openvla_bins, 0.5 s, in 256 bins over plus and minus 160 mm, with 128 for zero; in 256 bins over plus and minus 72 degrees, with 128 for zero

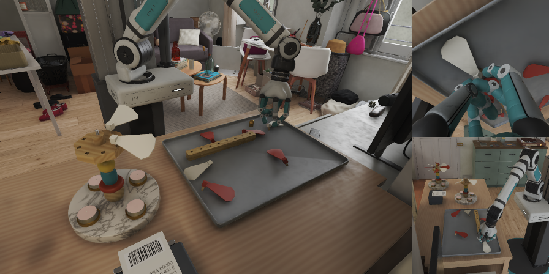R 233 -57 803, -13 93 35, -75 14 -65, 25, tips 0 29 98, 20 -7 147, 5 -15 115, -4 -17 114, -19 -6 146. Base. Camera 431, 3 -83 -56

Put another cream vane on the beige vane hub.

127 132 132 128 128 128 50 128 128 128 128 128 128 128 128 128 128 128 128 128 128 128 128 128 128
